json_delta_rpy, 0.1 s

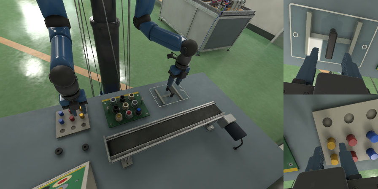R 377 -182 66, 0 0 -100, 13 -99 0, 32. L 314 328 111, -1 0 -100, 13 -99 -1, 46. Base. Camera 754 -46 614, -59 26 -76, 26 96 12

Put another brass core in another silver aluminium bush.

{"right": {"position": {"x": -0.4, "y": 0.1, "z": -4.1}}}
